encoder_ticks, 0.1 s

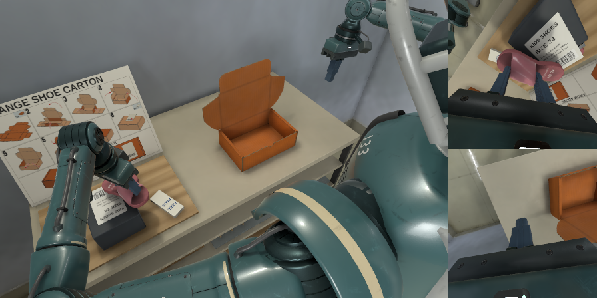R joints 86 58 -77 92 97 -94 35, 486 -300 196, 0 18 -98, 1 98 18, 0. L joints 57 71 -50 98 86 -89 -33, 461 393 143, 12 -15 -98, 82 57 2, 45. Torso joints 361. Base. Camera -15 362 696, 60 -31 -73, -50 -86 -4
3027,2713,1176,3096,3153,974,2444,0,2692,2859,1476,3158,3030,1035,1669,45,361,0,0,2048

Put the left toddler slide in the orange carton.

3027,2713,1176,3096,3153,974,2444,0,2703,2802,1469,3223,2984,1023,1866,43,361,0,0,2048
